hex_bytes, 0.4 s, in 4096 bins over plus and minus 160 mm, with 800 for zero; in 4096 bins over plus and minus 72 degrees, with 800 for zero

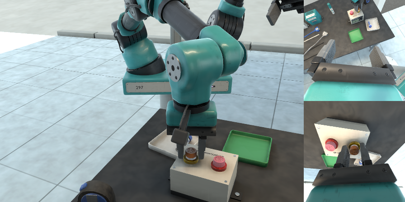R 66 352 479, 1 100 -1, -99 1 12, 31. L 363 135 766, -55 55 -63, -60 26 75, 94. Camera 450, -2 44 90, 100 5 0

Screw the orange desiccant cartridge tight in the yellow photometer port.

8007FF8007F77FA305ACC800800800800800800000
